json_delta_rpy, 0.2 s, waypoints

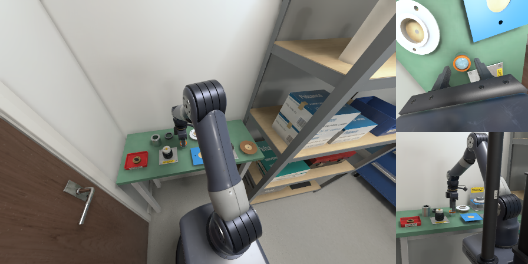R 551 74 56, 0 0 -100, -99 12 0, 59. Base. Camera 19 132 692, 66 -19 -72, -28 -96 0

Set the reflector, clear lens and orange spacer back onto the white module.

{"arm": {"position": {"x": 0.6, "y": 0.5, "z": -8.6}, "rotation": {"roll": 0.0, "pitch": 0.0, "yaw": 0.1}}, "base": {"forward": 0.0, "left": -0.1, "turn_left": 0.0}}
